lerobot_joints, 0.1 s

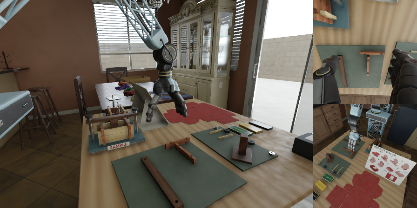R joints -5 39 1 103 -1 38 4, 726 60 174, 0 0 -100, 100 2 0, 152, tips 0 -89 176, 30 87 178, 0 88 178, -30 87 179. Torso joints 529. Base. Camera 411 -574 439, 37 88 -29, 92 -40 -4
{"j1.pos": -4.7, "j2.pos": 39.4, "j3.pos": 0.6, "j4.pos": 102.7, "j5.pos": -0.6, "j6.pos": 37.7, "j7.pos": 4.4, "grip.pos": 100, "thumb_x.pos": 0.0, "thumb_y.pos": -89.2, "thumb_z.pos": 176.2, "index_x.pos": 30.3, "index_y.pos": 86.8, "index_z.pos": 178.2, "middle_x.pos": 0.0, "middle_y.pos": 87.6, "middle_z.pos": 178.5, "ring_x.pos": -30.3, "ring_y.pos": 86.7, "ring_z.pos": 178.5, "t1.pos": 529.5, "forward.pos": 0.0, "left.pos": 0.0, "turn_left.pos": 0.0}

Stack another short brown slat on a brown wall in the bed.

{"j1.pos": -3.0, "j2.pos": 45.1, "j3.pos": 0.4, "j4.pos": 97.0, "j5.pos": -1.2, "j6.pos": 37.8, "j7.pos": 2.5, "grip.pos": 100, "thumb_x.pos": 0.0, "thumb_y.pos": -88.4, "thumb_z.pos": 176.3, "index_x.pos": 30.3, "index_y.pos": 85.8, "index_z.pos": 178.2, "middle_x.pos": 0.0, "middle_y.pos": 87.4, "middle_z.pos": 178.5, "ring_x.pos": -30.3, "ring_y.pos": 86.1, "ring_z.pos": 178.6, "t1.pos": 529.4, "forward.pos": 0.1, "left.pos": 0.0, "turn_left.pos": 0.0}
